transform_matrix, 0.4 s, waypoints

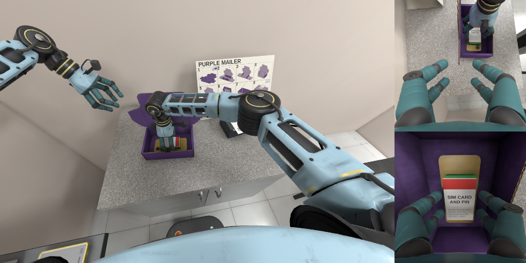R 488 62 50, 0 0 -100, -100 9 0, 60, tips 19 -38 131, 19 38 131, -19 38 131, -19 -38 131. L 573 236 236, -4 -50 -87, -100 9 0, 39, tips 19 28 131, 19 -28 131, -19 -28 131, -19 28 131. Base. Camera 129 -10 565, 60 -10 -79, -16 -99 0
right matrix: -0.091 -0.996 0.003 0.488 -0.996 0.091 -0.005 0.062 0.005 -0.003 -1.000 0.050; gripper: 0.060; thumb: 0.019 -0.038 0.131; index: 0.019 0.038 0.131; middle: -0.019 0.038 0.131; ring: -0.019 -0.038 0.131
left matrix: -0.075 -0.996 -0.042 0.573 -0.863 0.086 -0.498 0.236 0.499 -0.001 -0.866 0.236; gripper: 0.039; thumb: 0.019 0.028 0.131; index: 0.019 -0.028 0.131; middle: -0.019 -0.028 0.131; ring: -0.019 0.028 0.131
base: 0.000 0.000 0.000

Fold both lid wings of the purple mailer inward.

right matrix: 0.237 -0.971 0.029 0.468 -0.970 -0.235 0.059 0.028 -0.051 -0.042 -0.998 0.134; gripper: 0.061; ring: -0.019 -0.039 0.131
left matrix: -0.075 -0.996 -0.042 0.573 -0.863 0.086 -0.497 0.236 0.499 -0.001 -0.867 0.237; thumb: 0.019 0.028 0.132; index: 0.019 -0.028 0.132; middle: -0.019 -0.028 0.132; ring: -0.019 0.028 0.132
